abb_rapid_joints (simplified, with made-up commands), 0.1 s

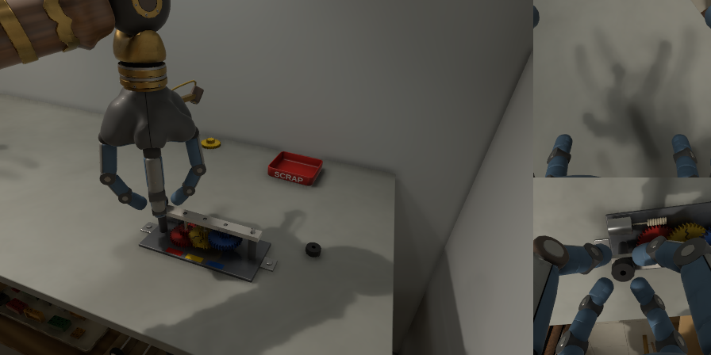R joints 51 6 -20 99 2 -104 112, 500 -501 75, 0 1 -100, -79 -62 0, 36, tips 0 -28 179, 28 0 179, 0 27 179, -28 0 178. L joints 79 12 -85 98 59 -98 30, 516 76 134, -13 -71 -69, -94 -12 31, 195, tips 0 110 179, 110 0 179, 0 -110 179, -110 0 179. Torso joints 524. Base. Camera 142 -796 374, 82 26 -50, 34 -94 6
T_ROB_R: MoveAbsJ [51.0,5.5,-20.5,98.8,2.4,-104.1,111.9], v10, fine, tool0;
T_ROB_R: g_MoveTo 36.0;
T_ROB_R: Set_thumb [0.0,-28.3,179.1];
T_ROB_R: Set_index [27.8,0.2,178.6];
T_ROB_R: Set_middle [-0.2,27.3,178.8];
T_ROB_R: Set_ring [-27.7,0.1,178.3];
T_ROB_L: MoveAbsJ [78.6,11.6,-84.5,98.3,58.8,-98.4,29.7], v10, fine, tool0;
T_ROB_L: g_MoveTo 195.4;
T_ROB_L: Set_thumb [0.0,109.8,178.8];
T_ROB_L: Set_index [109.8,0.0,178.8];
T_ROB_L: Set_middle [0.0,-109.8,178.8];
T_ROB_L: Set_ring [-109.8,0.0,178.8];
Set_torso [524.0];
Set_base [0.0,0.0,0.0];

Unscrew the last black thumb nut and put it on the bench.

T_ROB_R: MoveAbsJ [49.0,5.2,-18.4,99.1,1.8,-103.7,135.0], v100, fine, tool0;
T_ROB_R: g_MoveTo 29.9;
T_ROB_R: Set_thumb [0.0,-23.8,179.1];
T_ROB_R: Set_index [24.3,0.2,178.7];
T_ROB_R: Set_middle [-0.2,23.3,178.8];
T_ROB_R: Set_ring [-24.7,0.2,179.3];
Set_base [-0.1,-0.1,0.0];
